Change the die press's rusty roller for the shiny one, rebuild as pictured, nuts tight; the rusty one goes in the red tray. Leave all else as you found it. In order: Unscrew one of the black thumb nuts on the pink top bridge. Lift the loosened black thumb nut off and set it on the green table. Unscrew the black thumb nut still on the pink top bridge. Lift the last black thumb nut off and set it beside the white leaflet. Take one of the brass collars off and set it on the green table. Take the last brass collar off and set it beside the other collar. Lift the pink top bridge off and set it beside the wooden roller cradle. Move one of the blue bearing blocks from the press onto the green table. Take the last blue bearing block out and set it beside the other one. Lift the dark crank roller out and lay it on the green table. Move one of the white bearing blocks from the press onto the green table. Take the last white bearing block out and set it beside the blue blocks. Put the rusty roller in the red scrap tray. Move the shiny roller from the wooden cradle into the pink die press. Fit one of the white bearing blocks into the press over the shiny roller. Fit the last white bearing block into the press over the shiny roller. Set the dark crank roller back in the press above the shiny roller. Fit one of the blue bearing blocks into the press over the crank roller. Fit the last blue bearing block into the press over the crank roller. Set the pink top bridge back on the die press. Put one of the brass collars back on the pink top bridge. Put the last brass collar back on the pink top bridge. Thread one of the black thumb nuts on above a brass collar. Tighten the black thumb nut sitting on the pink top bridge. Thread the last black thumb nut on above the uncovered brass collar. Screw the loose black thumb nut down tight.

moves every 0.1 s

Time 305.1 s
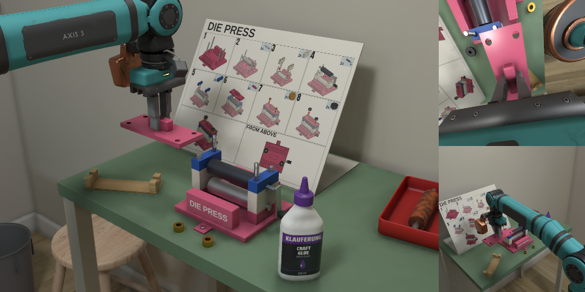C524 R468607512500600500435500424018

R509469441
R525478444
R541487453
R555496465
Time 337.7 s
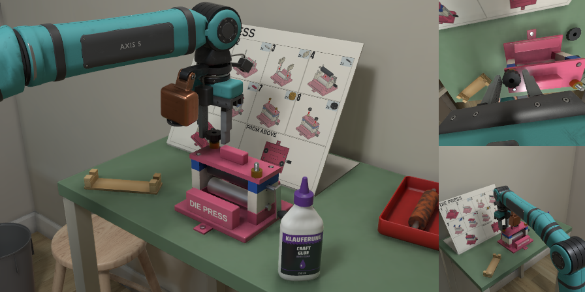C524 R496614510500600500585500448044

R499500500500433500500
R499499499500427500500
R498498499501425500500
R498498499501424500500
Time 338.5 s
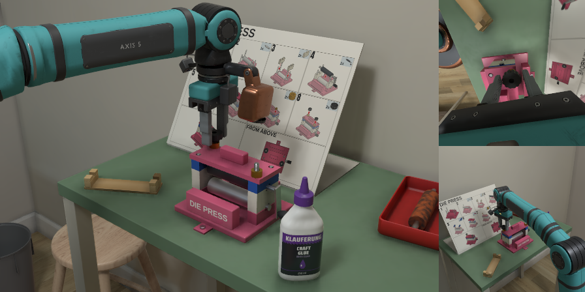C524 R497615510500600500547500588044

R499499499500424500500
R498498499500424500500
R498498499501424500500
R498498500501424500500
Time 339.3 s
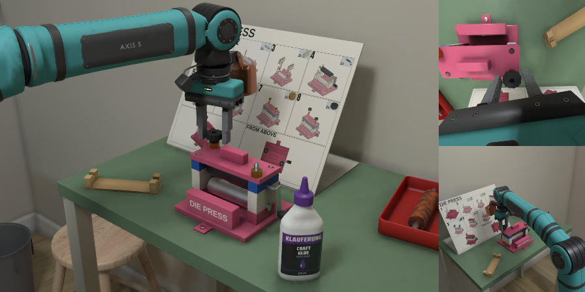C524 R497615510500600500408500538044

R498498499501424500500
R498498499501424500500
R499499500500424500500
R499499500500424500500
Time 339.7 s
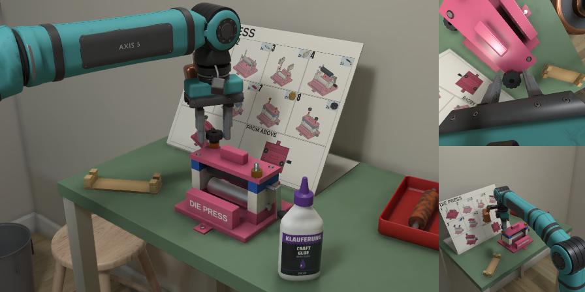C524 R496614510500600500410500457044

R499499500500424500500
R499498500500424500500
R499498499500424500500
R499499499500424500500
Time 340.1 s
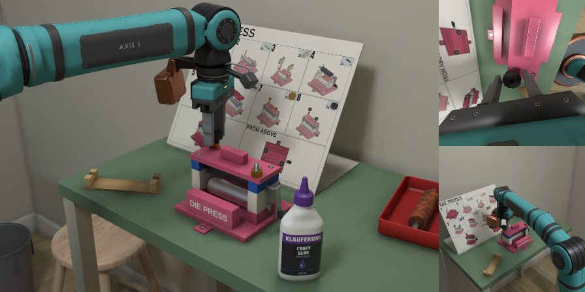C524 R497614510500600500471500404044

R498499499500425500500
R498499500500433500500
R498498500500454500500
hold
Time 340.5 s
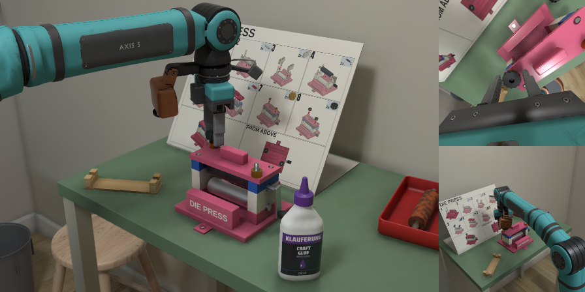C524 R496614510500600501538501407044

hold
R499499499499498500482
hold
hold
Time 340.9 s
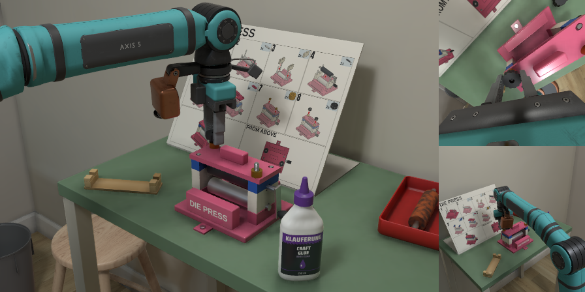C524 R496614510500600500542500409034

hold
R499499499500509499500
R499499499500530499500
R499499499500552500490
R499499499500568500500
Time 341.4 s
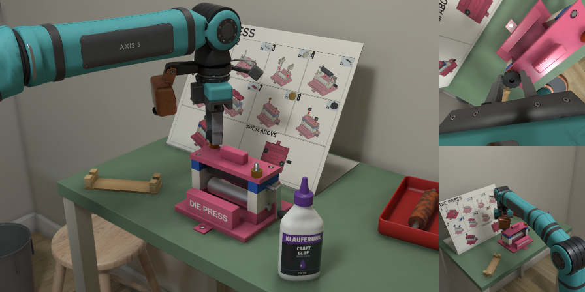C524 R496614510500600500518500402034

R499499499500574500500
R499499499500576500500
R499499499500576500500
R499499499500576500500
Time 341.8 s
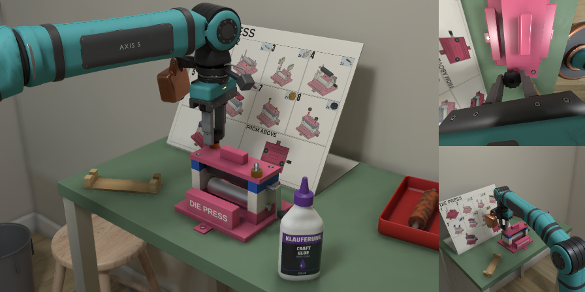C524 R496615510500600500441500419034

R499499499500576500500
R499499499500576500500
R499499499500576500500
R499499499500576500500
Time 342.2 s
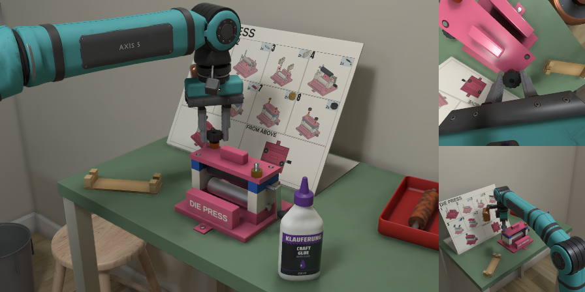C524 R496615510500600500401500489034

R499499499500576500500
R499499499500576500500
R499499499500576500500
R499499499500576500500
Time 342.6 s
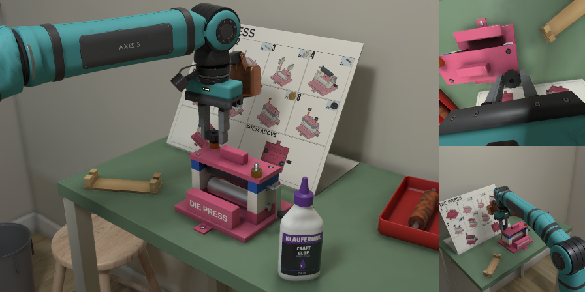C524 R496615510500600500425500566034

R499499499500576500500
R499499499500577500500
R499499499500576500500
R499499499500576500500
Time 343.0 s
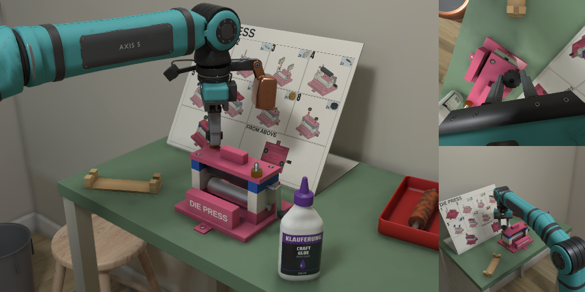C524 R496615510500600500499500600034

R499499499500576500500
R499499499500576500500
R499499499500576500500
R499499499500576500500
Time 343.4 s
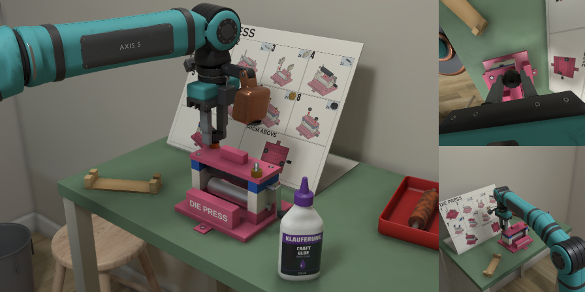C524 R496615510500600500574500568034

R499499499500576500500
R499499499500576500500
R499499499500576500500
R499499499500576500500
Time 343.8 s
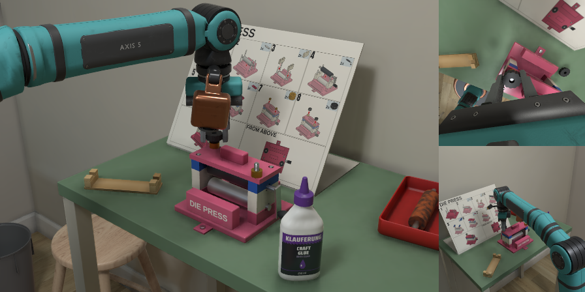C524 R496615510500600500600500491034

R499499499500568500500
R499499499500547500500
hold
hold
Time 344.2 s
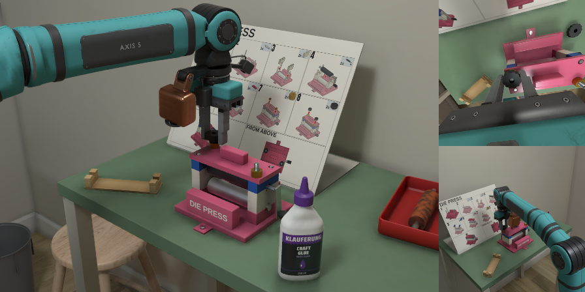C524 R496615510500600500577500436034

hold
hold
R499499499500500499510
hold
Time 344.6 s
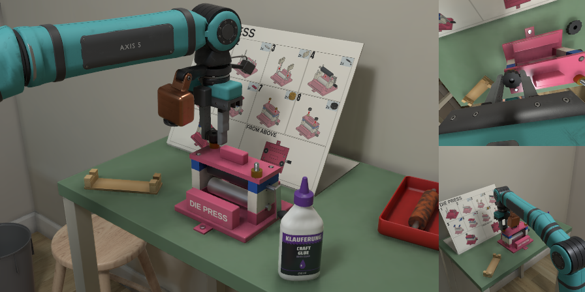C524 R496615510500600500576500435043

hold
R498498500
R498498500500498500500
R498498500500481500500
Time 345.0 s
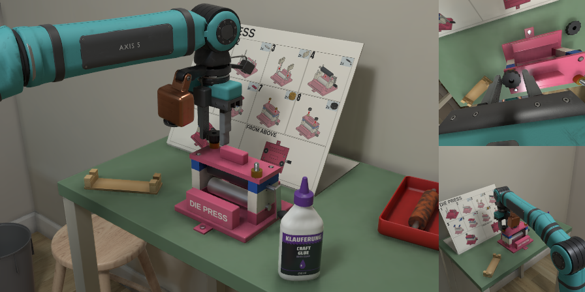C524 R496615510500600500576500435044

R499499500500458500500
R499499500500439500500
R499499500500429500500
R498498499500425500500
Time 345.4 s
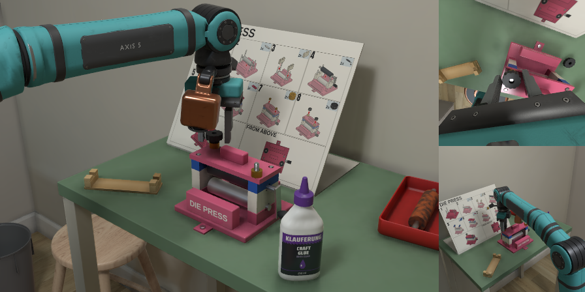C524 R497615510500600500600500493044

R498498499500424500500
R498498499500424500500
R499499500500424499500
R499499500500424499500
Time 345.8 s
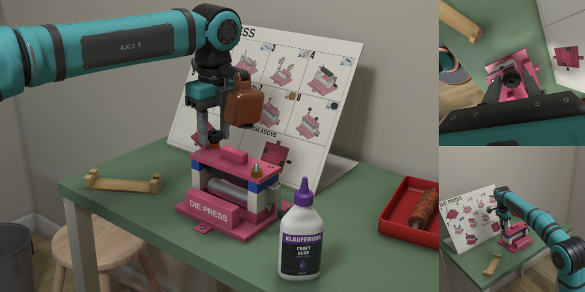C524 R497615510500600500572500569044

R499499500500424499500
R498498499500424500500
R498498499500424500500
R498498499500424500500
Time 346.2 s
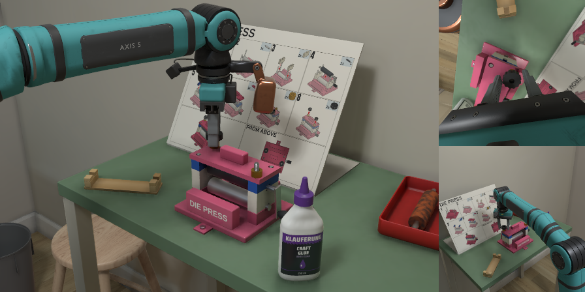C524 R496615510500600500497500600044

R499499499500424500500
R499499499501425500500
R499499500501425500500
R499498500501424500500
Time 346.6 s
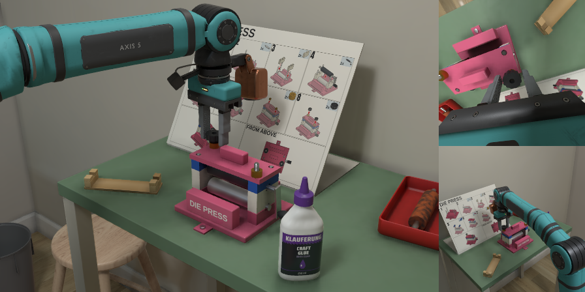C524 R497615510500600500424500565044

R498498500500424500500
R498498499500424500500
R499499499500424500500
R499499499500424500500
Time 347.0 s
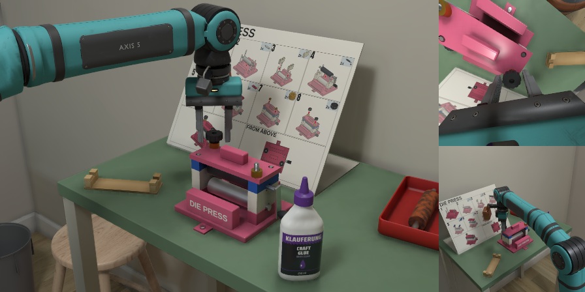C524 R496615510500600500401500487044

R499499499500424500500
R499499500500424500500
R498498500500424500500
R499498500500425500500
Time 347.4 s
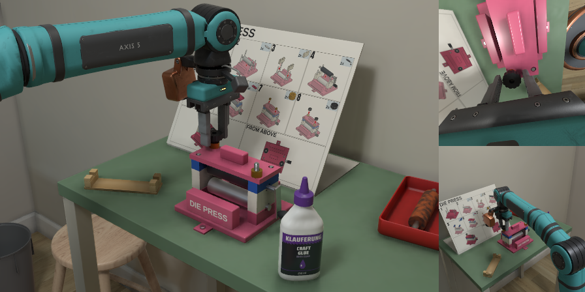C524 R496615510500600500443500418044

R499498500500425500500
R499499499500424500500
R499499499500425500500
R498499499499443500500
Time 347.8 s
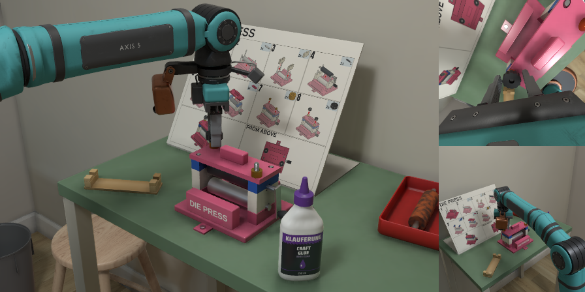C524 R497615510500600501522501402044

R498498500499466500500
hold
R499499500500496500482
hold
